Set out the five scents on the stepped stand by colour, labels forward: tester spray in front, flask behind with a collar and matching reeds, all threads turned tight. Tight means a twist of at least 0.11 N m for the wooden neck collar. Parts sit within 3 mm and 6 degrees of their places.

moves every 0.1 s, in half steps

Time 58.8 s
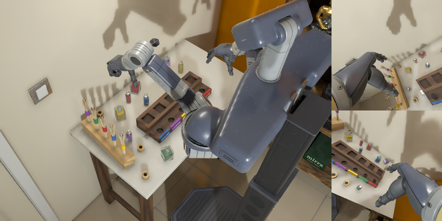C553 R564770516500600500424500565096t515488623i523606624m506606625r490540566l479539560e598782462 L465748481500600500576500436096t515512623i523394624m506394625r490460567l479461559e534750445

hold
hold
R501504498e500506500 L501504498
R502514494e500516500 L502514494e500516500
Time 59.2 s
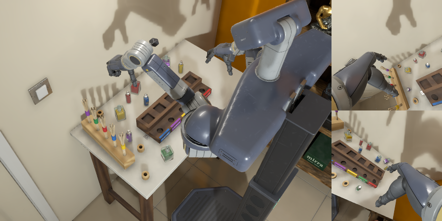C553 R563771517500600500424500565096t515488623i523606624m506606625r490540566l479539560e597782463 L464750482500600500576500436096t515512623i523394624m506394625r490460567l479461559e534751445

R502524494e499528502 L502524494e500526500
R502534496e499536502 L502534496e500536500
R501544498e505540493 L501544498e499544497
R501550498e510540487 L499550497e500548496
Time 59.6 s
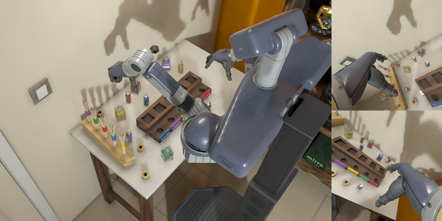C553 R564780517500600500424500565096t515488623i523606624m506606625r490540566l479539560e598790461 L464759481500600500576500435096t515512623i523394624m506394625r490460567l479461559e534759445

R501544498e505540493 L499544497e501542498
R502538496e500540500 L502538496e500538500
R499538497e499540502 L502538496e500538500
R499540497e500540500 L501540498e500540500
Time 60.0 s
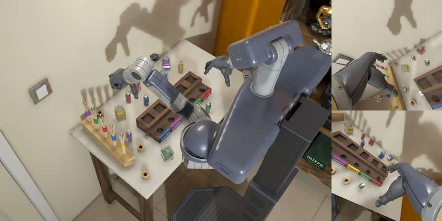C553 R563790517500600500424500565096t515488623i523606624m506606625r490540566l479539560e599799460 L464768481500600500576500435096t515512623i523394624m506394625r490460567l479461559e535768444

R501540498e500540500 L499540497e498540499
R501536498e497540503 L499536497e497538501
R502536496e498540504 L502536496e499538502
R502538496e499540502 L502538496e500540500
